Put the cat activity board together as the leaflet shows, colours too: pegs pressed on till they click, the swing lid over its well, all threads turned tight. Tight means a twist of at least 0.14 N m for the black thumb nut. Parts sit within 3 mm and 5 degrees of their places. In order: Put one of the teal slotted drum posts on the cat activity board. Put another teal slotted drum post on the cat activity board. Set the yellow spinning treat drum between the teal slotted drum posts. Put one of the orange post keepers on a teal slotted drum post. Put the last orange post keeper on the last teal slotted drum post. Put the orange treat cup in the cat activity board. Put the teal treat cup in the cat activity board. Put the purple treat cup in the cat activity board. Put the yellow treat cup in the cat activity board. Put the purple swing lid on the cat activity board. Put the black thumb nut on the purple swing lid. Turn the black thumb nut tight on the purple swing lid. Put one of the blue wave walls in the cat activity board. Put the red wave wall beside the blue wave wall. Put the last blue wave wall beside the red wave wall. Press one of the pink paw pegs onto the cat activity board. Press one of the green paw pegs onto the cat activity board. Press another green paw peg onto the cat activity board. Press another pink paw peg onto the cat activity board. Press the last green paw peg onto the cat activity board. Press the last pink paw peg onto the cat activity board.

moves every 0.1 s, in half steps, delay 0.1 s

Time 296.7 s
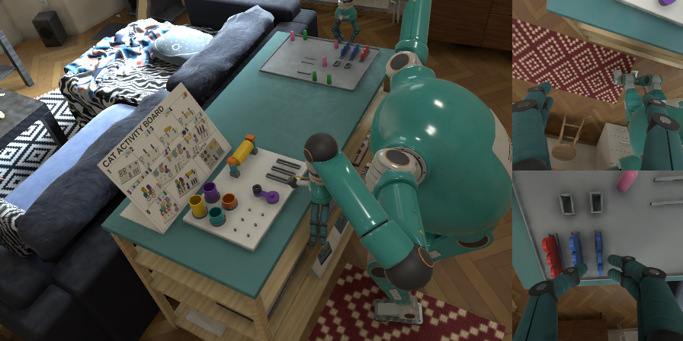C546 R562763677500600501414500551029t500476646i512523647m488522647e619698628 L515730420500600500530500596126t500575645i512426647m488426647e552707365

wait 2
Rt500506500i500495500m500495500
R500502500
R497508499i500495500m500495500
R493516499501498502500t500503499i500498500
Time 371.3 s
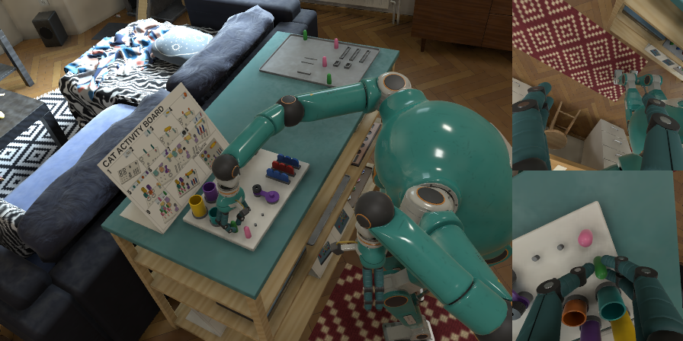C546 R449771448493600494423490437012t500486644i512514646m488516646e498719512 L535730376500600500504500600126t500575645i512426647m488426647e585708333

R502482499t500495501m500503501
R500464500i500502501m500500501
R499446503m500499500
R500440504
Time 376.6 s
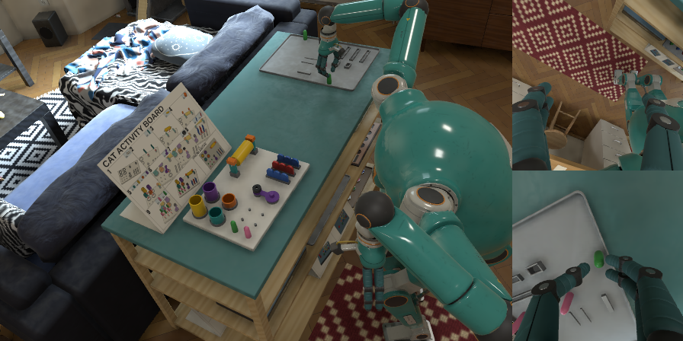C546 R539768627499600500423499437022t500480645i512519647m488519646e607697597 L535730376500600500504500600126t500575645i512426647m488426647e585708333

R500512500
hold
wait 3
R500502500t500505500i500494500m500495500
R500502500499500498500
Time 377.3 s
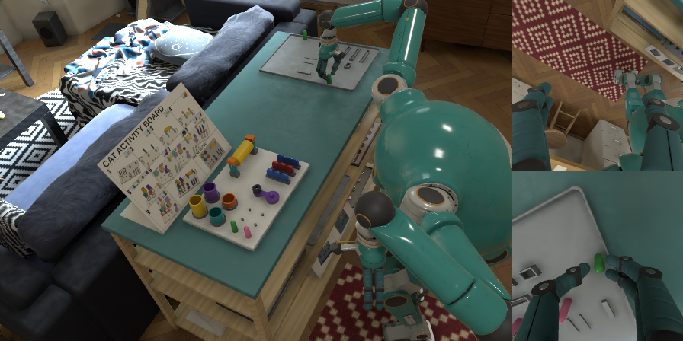C546 R539771627499600500423499436022t500480645i512519647m488519646e607697597 L535730376500600500504500600126t500575645i512426647m488426647e585708333

Rt500505500i500494500
Rt500505500i500494499m500495500
Rt500505500i500494500m500495500
Rt500503500i500497500m500495500
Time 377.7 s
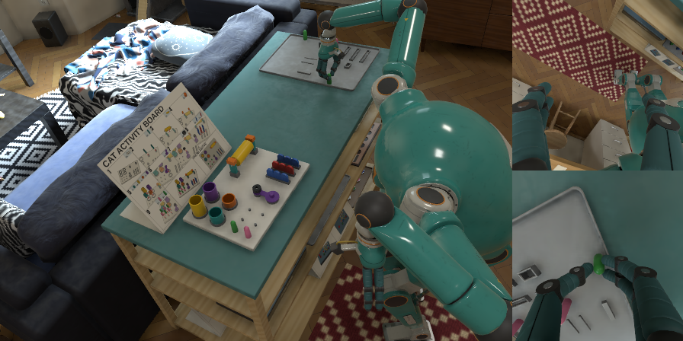C546 R539771627500600499423499436011t500486646i512513647m488514646e606697597 L535730376500600500504500600126t500575645i512426647m488426647e585708333

Rt500499500i500500499m500498500
R500500500t500509496i500492497m500494498
Rt500518491i500486493m500488494
Rt500519491i500486494m500488494
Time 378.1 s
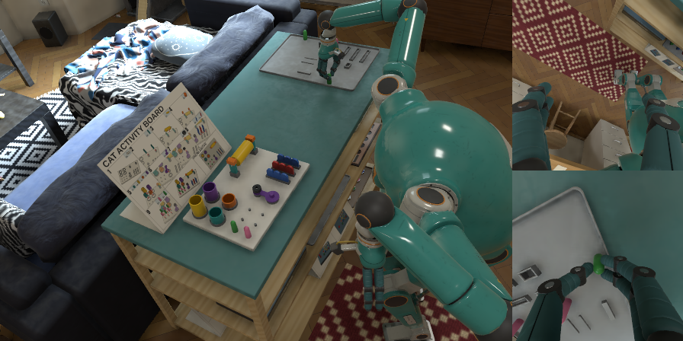C546 R539771627500600499423499436007t500487646i512511647m488511647e606697597 L535730376500600500504500600126t500575645i512426647m488426647e585708333

R500498500t500516493
R500490500t500516493
R499480498
R496462495
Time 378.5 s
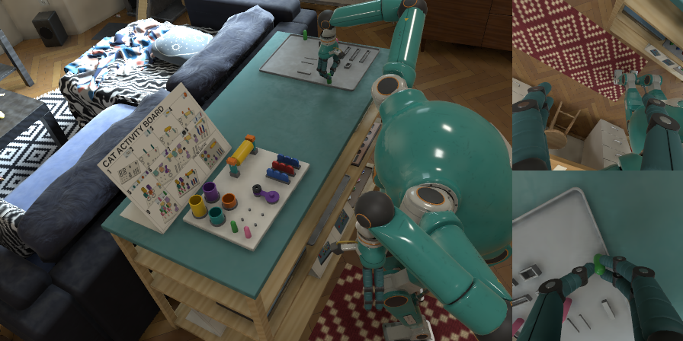C546 R539770626500600499423499436005t500489645i512511646m488510646e606697597 L535730376500600500504500600126t500575645i512426647m488426647e585708333

R488448490
R474442475500498500500
R458444458e482502509
R441454438500496500500
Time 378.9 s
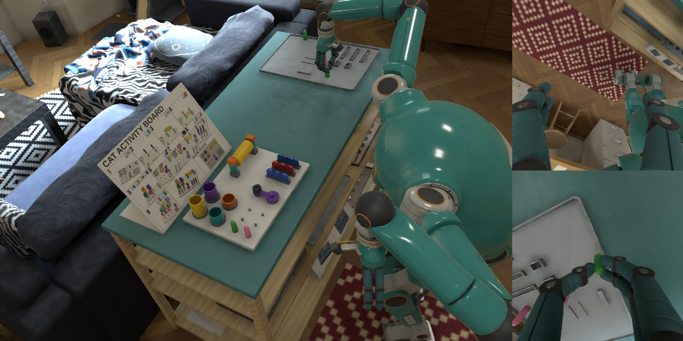C546 R536760624499600500423499436005t500489645i512511646m488511646e606696597 L535730376500600500504500600126t500575645i512426647m488426647e585708333

R429466421498494501500
R421478411498494501500
R422488407498494501500
R422496404498494501500
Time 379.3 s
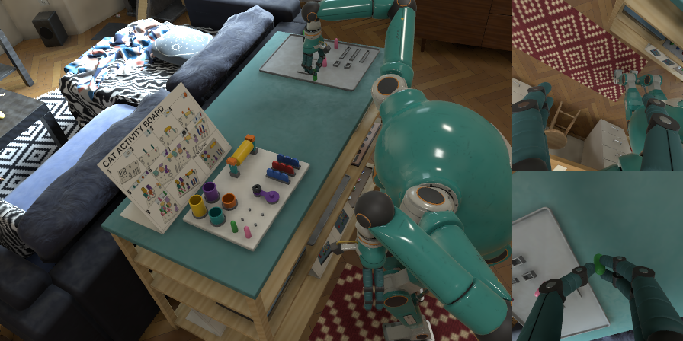C546 R521752608499600499425498433005t500489645i512511646m488511646e597696600 L535730376500600500504500600126t500575645i512426647m488426647e585708333

R426498402498494501500
R430500401498492501500
R431500400499492503500
R434500396499494503500
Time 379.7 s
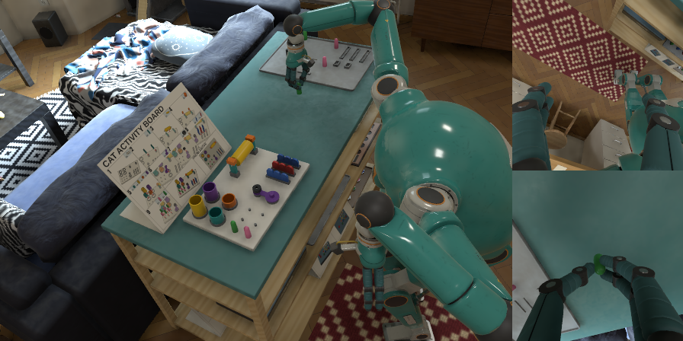C546 R505751586499600498429498430005t500489645i512511646m488511646e579700604 L535730376500600500504500600126t500575645i512426647m488426647e585708333

R436500395499494503500
R439500392498494501500e390524484
R442500390498494501500e389520474
R446498388499492503500
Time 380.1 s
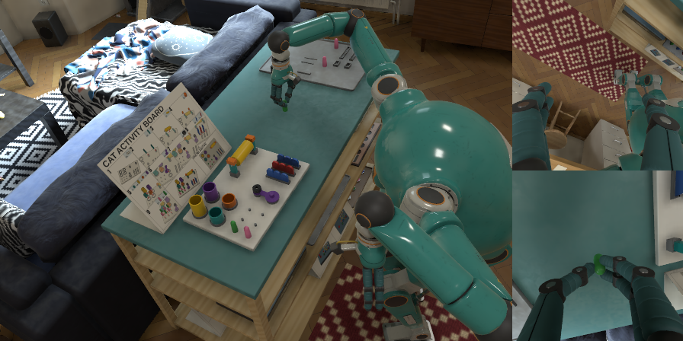C546 R491752564498600497432496427005t500489645i512511646m488511646e556706603 L535730376500600500504500600126t500575645i512426647m488426647e585708333

R450502388499492503500
R454500387498494501500
R456500386498494501500
R459500384499494503500
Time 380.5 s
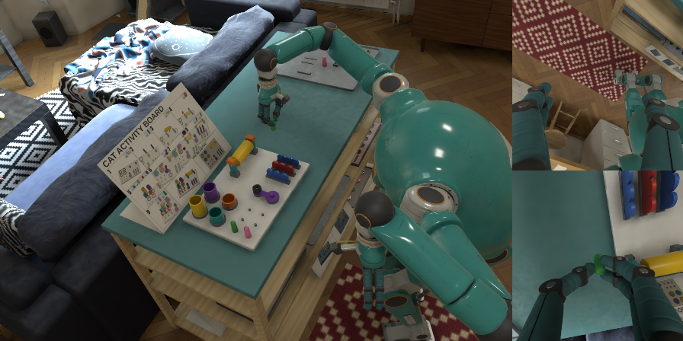C546 R480751539497600496436495423005t500489645i512511646m488511646e533710594 L535730376500600500504500600126t500575645i512426647m488426647e585707333

R463500382499492503500e418504422
R467500381498492501500e427498418
R469500382498494501500e431498409
R473500380499494503500e439500405
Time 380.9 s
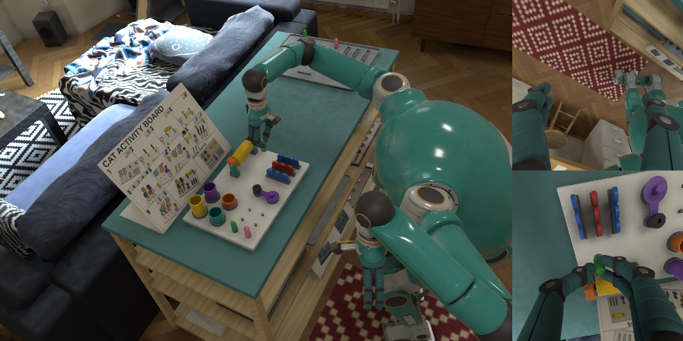C546 R472751513497600496440495420005t500489645i512511646m488511646e514711577 L535730376500600500504500600126t500575645i512426647m488426647e585707333

R476500378497494504500t500516492i500486494m500488494e448498403
R479500379496494502500e456496399
R482500380498494501500m500488495e464494393
R485500378499494503500t500519491i500485493m500486494
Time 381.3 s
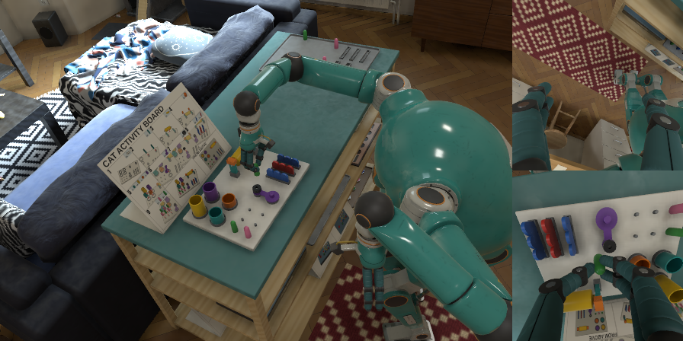C546 R467752487497600494444493418005t500489645i512511646m488510646e502711555 L535730376500600500504500600126t500575645i512426647m488426647e585708333

R490508378499494503500t500521489i500483492m500484493
R491514391496494502500i500482492
R496526409498494501500
R498538436
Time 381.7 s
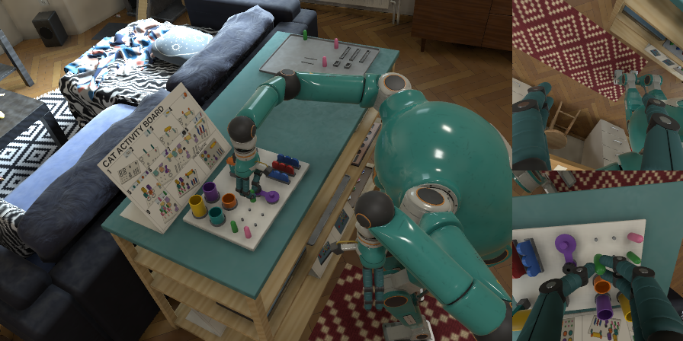C546 R464754459496600493448492415004t500489645i512511646m488510646e497712527 L535730376500600500504500600126t500575645i512426647m488426647e584708333

R499542461t500519490i500484493m500485493
R498536483t500515493i500487495m500489495
R500526496498500501500
R500514500
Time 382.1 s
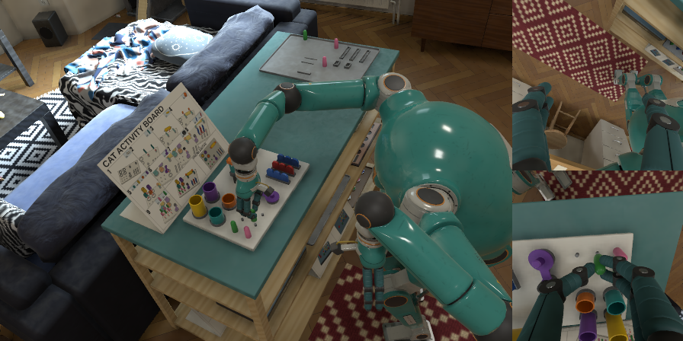C546 R464761452496600494449493414005t500489645i512511646m488510646e497715523 L535730376500600500504500600126t500575645i512426647m488426647e584708333

hold
hold
R500500500
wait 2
R500502500
R500506500501500497500
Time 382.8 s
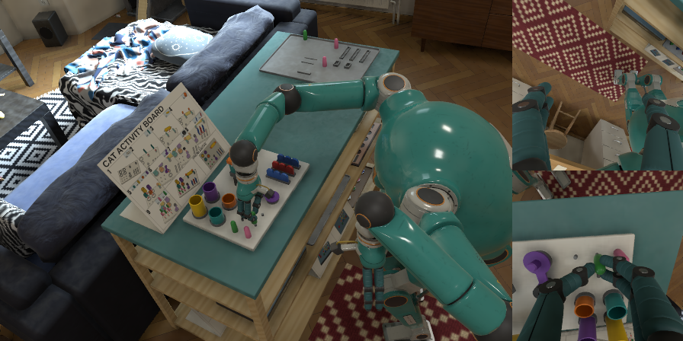C546 R464763452496600493449492414005t500489645i512511647m488511646e496716523 L535730376500600500504500600126t500575645i512426647m488426647e584708333

R498508501e501496497
R498510501503498496500
R500508500
R502512499501500497500
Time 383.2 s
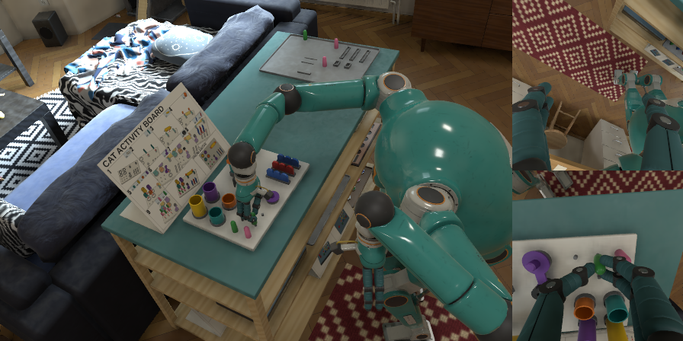C546 R464765452498600494450494414005t500489645i512511647m488511646e497716522 L535730376500600500504500600126t500575645i512426647m488426647e585707333

R500510500
R500512500
R500512500
R500514500t500517492i500485493m500487494
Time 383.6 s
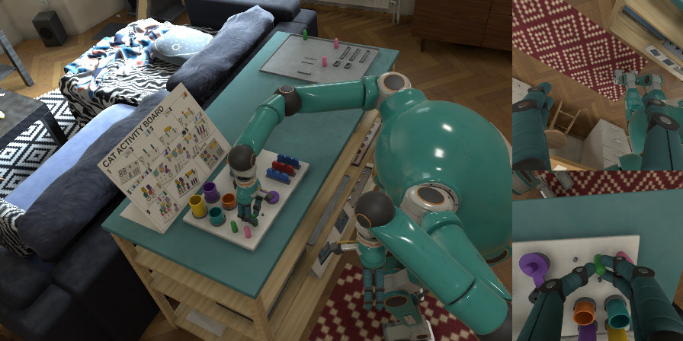C546 R464767452499600494449494414005t500489645i512511647m488511646e496717522 L535730376500600500504500600126t500575645i512426647m488426647e585707333

R498516501t500519490i500483492m500485493
R498520501t500521489i500481491m500483493
R498522501m500484493
R498526501i500482492
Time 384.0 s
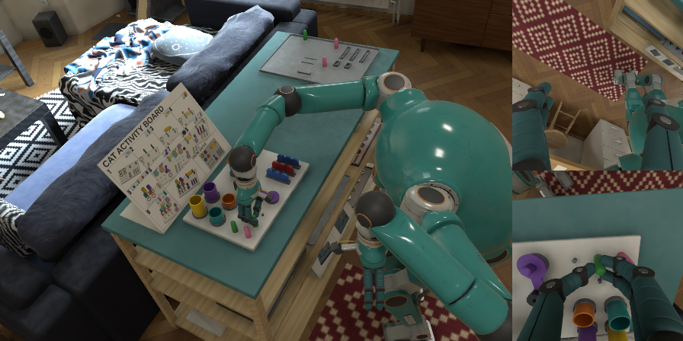C546 R464768452498600494449494414004t500490645i512511646m488510646e496718522 L535730376500600500504500600126t500575645i512426647m488426647e585707333

R500522500
hold
R498520501
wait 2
R497502499500500500500
hold
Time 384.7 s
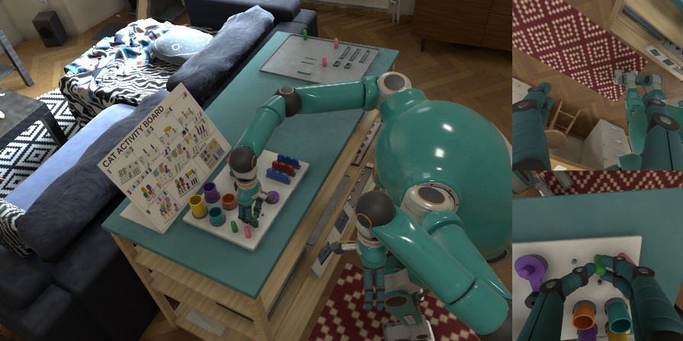C546 R464768452498600494449494414004t500490645i512511646m488510646e496718523 L536730376500600500504500600126t500575645i512426647m488426647e585708333

hold
hold
R500500500
hold
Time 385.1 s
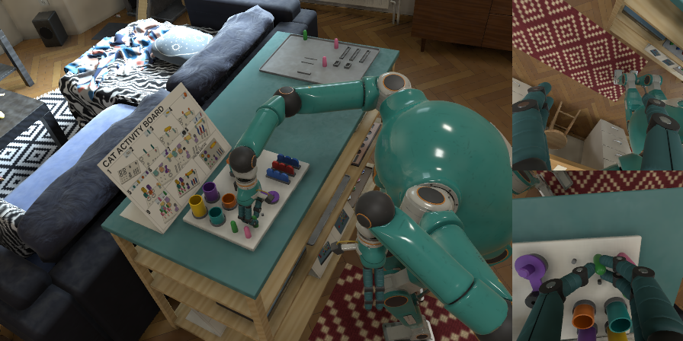C546 R464768452498600494449494414004t500490645i512511646m488510646e496718523 L535730376500600500504500600126t500575645i512426647m488426647e585708333

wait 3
R500510500t500511495i500491497m500492497
R498520501502500499500t500501500i500499500m500499500
R498520501t500498500i500501500m500501500
Rt500497500i500503500m500503500
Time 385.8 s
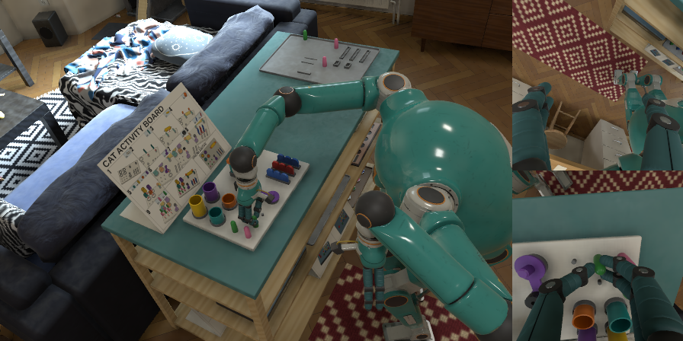C546 R464768452498600494449493414005t500489645i512511646m488511646e496719523 L536730376500600500504500600126t500575645i512426647m488426647e585707333

Rt500497500i500504500m500504500
Rt500494500i500507500m500507500
R501494502t500494500i500507500m500507500
R500480500m500504500
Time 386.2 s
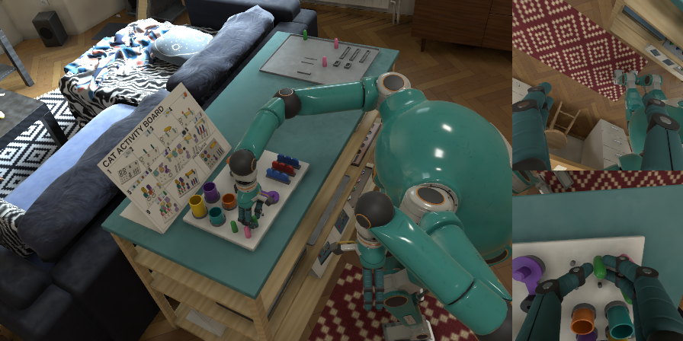C546 R464771452499600495449495414016t500483645i512517646m488516646e496720522 L535730376500600500504500600126t500575645i512426647m488426647e585708333

R500462500i500502500
R501452502
R502452513i500499500
R503462525
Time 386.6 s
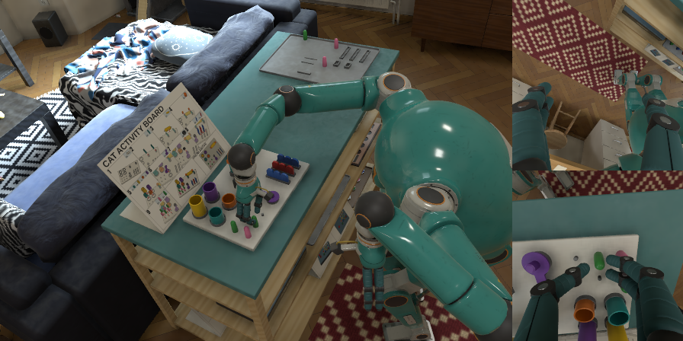C546 R464764452498600495449495414023t500480645i512520646m488519646e497716522 L535730376500600500504500600126t500575645i512426647m488426647e585708333

R509476551
R512486576e502492577
R515496599e507496597
R519500613
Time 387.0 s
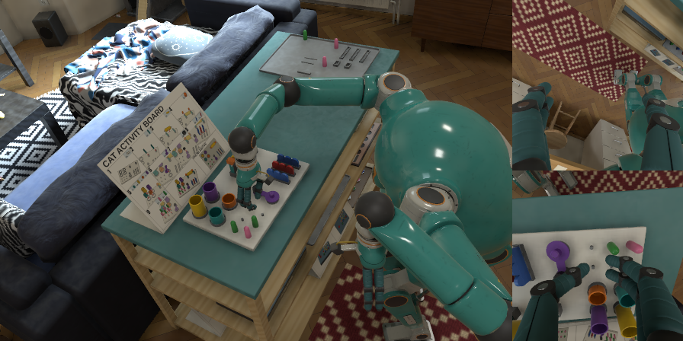C546 R465758462498600494449494414022t500480645i512519646m488519646e497713532 L535730376500600500504500600126t500575645i512426647m488426647e585708333

R523500620
R525500621502500499500
R526500623504500498500
R527500620e552496604
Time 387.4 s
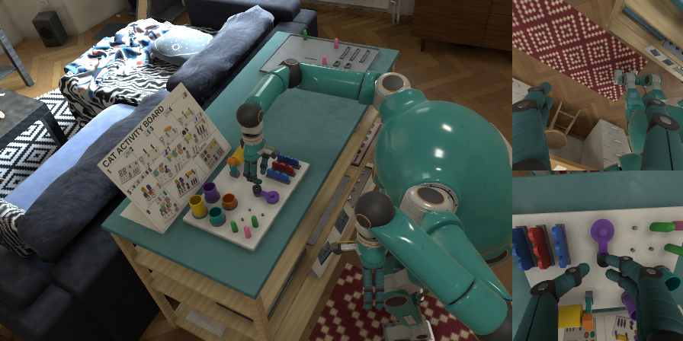C546 R471758491498600495449494414022t500480645i512519646m488519646e505715563 L535730376500600500504500600126t500575645i512426647m488426647e585708333

R529502619e561494599
R530500621e568498594
R532500620501500497500e576496588
R533500619e583488580
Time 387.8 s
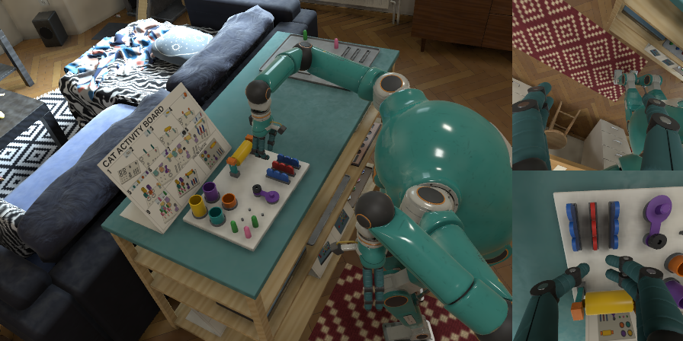C546 R476758514498600495449495414022t500480645i512519646m488519646e515714579 L535730376500600500504500600126t500575645i512426647m488426647e585707333

R535500619
R535500619502500499500
R537502618
R539500617
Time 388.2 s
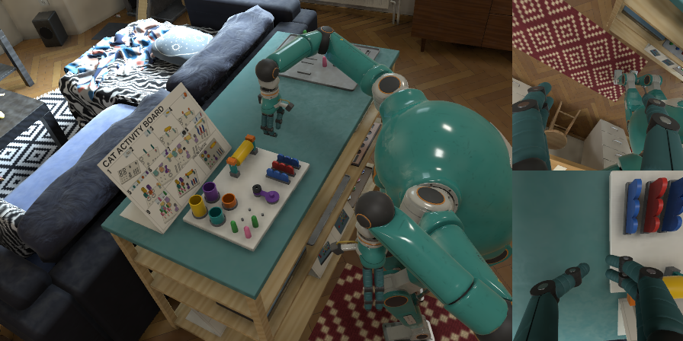C546 R484758540498600496449496414022t500480645i512519646m488519646e535712596 L535730376500600500504500600126t500575645i512426647m488426647e585708333

R541500616502500499500
R541500616
R542500615
R545500616
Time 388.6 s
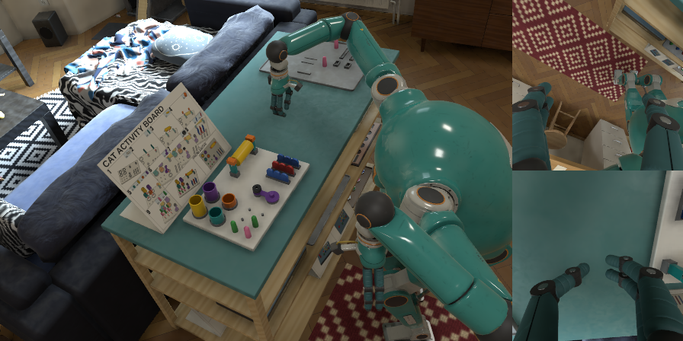C546 R492758565499600497449497414022t500480645i512519646m488519646e558706604 L535730376500600500504500600126t500575645i512426647m488426647e585708333

R547500615502500499500
R547500615e573476496
R548500612e566484495
R550500612
